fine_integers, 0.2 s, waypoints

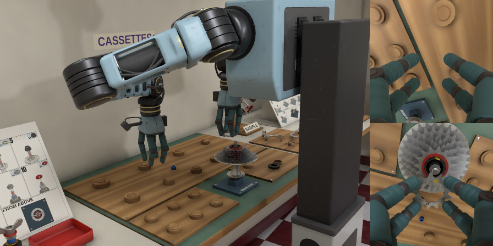R 257 -58 182, 1 1 -100, -30 95 0, 28, tips 19 -21 131, 19 23 131, -19 23 131, -19 -22 131. L 373 169 132, 0 0 -100, 94 -33 0, 29, tips 19 23 131, 19 -23 131, -19 -23 131, -19 23 131. Base. Camera -427 887 530, 66 -71 -27, -74 -67 -4
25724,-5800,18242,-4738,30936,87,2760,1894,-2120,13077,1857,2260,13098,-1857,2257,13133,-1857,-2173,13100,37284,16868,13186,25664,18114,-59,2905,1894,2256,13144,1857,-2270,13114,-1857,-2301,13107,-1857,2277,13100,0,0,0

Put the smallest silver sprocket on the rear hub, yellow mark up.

23300,-5915,16251,-5001,31009,57,1274,1858,-1247,12795,1857,855,12592,-1857,763,12618,-1857,-777,12595,37273,16841,13196,25735,17977,11,2854,1894,2261,13141,1857,-2194,13103,-1857,-2314,13102,-1857,2202,13090,46,-5,7
